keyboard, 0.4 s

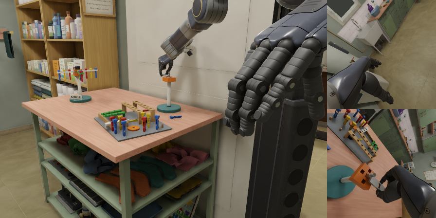R 3 207 1435, -17 93 31, -86 1 -50, 8, tips 14 31 124, 16 62 125, 7 45 63, -10 43 56, -22 41 51. L 135 85 268, 0 100 0, 96 0 27, 96, tips 15 12 123, 21 -106 124, 4 -106 125, -13 -107 122, -28 -104 102. Base. Camera 1215, 0 28 96, 100 0 0

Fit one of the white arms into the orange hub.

R> z6 thumb -1 -10 2 index -1 11 2
